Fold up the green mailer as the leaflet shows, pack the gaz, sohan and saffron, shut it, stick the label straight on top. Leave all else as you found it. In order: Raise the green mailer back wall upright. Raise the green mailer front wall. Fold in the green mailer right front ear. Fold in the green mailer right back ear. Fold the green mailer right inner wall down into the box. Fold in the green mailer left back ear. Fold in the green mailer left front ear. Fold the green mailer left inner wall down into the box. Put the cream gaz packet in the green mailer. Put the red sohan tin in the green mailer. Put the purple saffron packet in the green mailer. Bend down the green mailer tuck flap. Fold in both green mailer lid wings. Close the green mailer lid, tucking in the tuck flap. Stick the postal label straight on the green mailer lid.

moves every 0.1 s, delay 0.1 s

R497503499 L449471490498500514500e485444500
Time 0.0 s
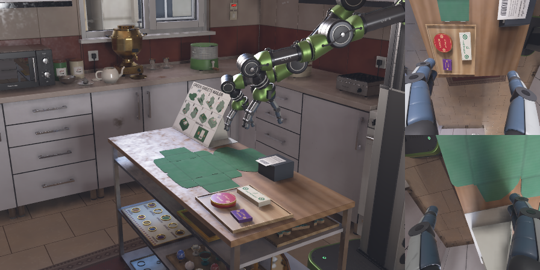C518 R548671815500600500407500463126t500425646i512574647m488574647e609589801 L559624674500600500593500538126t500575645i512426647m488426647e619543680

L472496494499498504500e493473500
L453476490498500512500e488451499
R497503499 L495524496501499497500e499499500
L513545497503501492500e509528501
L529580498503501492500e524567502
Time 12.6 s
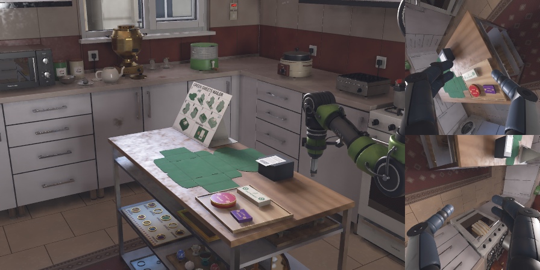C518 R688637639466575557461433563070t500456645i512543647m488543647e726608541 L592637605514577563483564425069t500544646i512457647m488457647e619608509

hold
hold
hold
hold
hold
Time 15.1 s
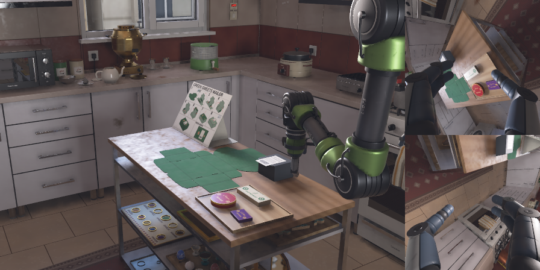C518 R678637621476574562472433569070t500456645i512543647m488543647e698608518 L577636604524577560471564429069t500544646i512457647m488457647e588608505

B493556463
B493559460
B493562459
B493564457
B492567456
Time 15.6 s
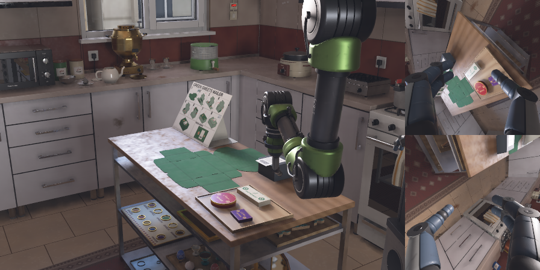C518 R667637608485575565482433572070t500456645i512543647m488543647e672608503 L565636606533577555461564434069t500544646i512457647m488457647e561608506

B494569454
B494572453
B493573451
B491574450
B490574449
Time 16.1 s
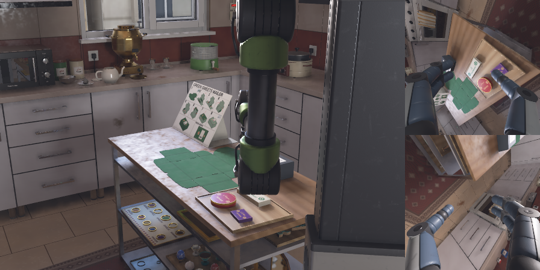C518 R652637597495575566493434574070t500456645i512543647m488543647e645608491 L551637610541577550452564441069t500544646i512457647m488457647e536608509

B490576449
B491577448
B491578448
B491579447
B491579447
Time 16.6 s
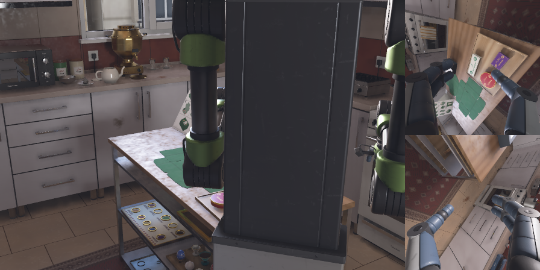C518 R630637583509574566508433574070t500456645i512543647m488543647e599608482 L533637616550576541441565452069t500544646i512457647m488457647e496608523

B492579447
B491578448
B492578448
B492577448
B492576449
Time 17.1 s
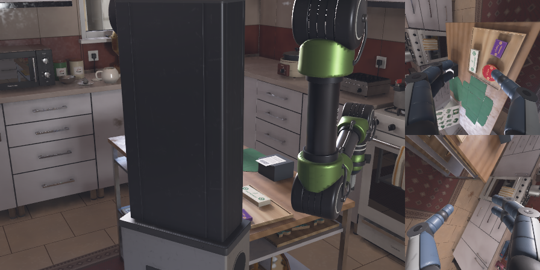C518 R612637576520575564521433572070t500456645i512543647m488543647e568608483 L523637626556577531433564463069t500544646i512457647m488457647e473608539

B491575450
B491573452
B491571452
B492569453
B493568455
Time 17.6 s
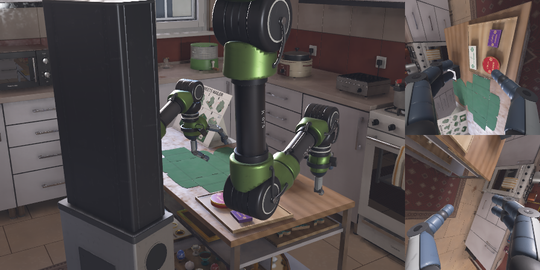C518 R590636570531574560533433566070t500456645i512543647m488543647e532608489 L511636635561576522428565475069t500544646i512457647m488457647e448608562

B494566456
B493563458
B493559460
B492556462
B493553464
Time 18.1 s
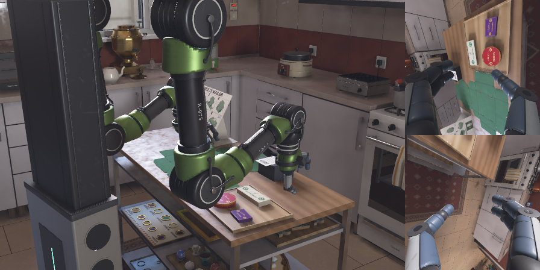C518 R570636572540574553544433560070t500456645i512543647m488543647e496608502 L503636648564576511425564487069t500544646i512457647m488457647e426608588

B493551466
B494547469
B495544471
B495540473
B495536476
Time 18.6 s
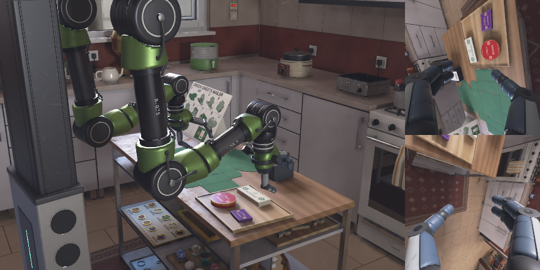C518 R558637574545575549550433556070t500456645i512543647m488543647e479608510 L499636657564576504424564495069t500544646i512457647m488457647e417608603

B496531479
B497528481
B497524483
B497520487
B497515490
